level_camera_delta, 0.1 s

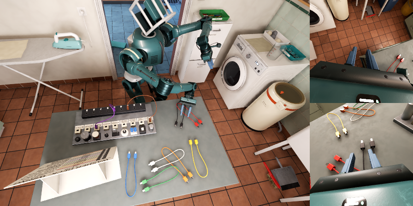R 272 911 537, -19 59 -79, -97 -1 22, 40. L 465 716 848, 56 80 -21, -34 -1 -94, 28. Base. Camera 968, 5 82 57, 100 -6 0

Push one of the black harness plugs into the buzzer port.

R501507499499504499500 L500500500 B500500500
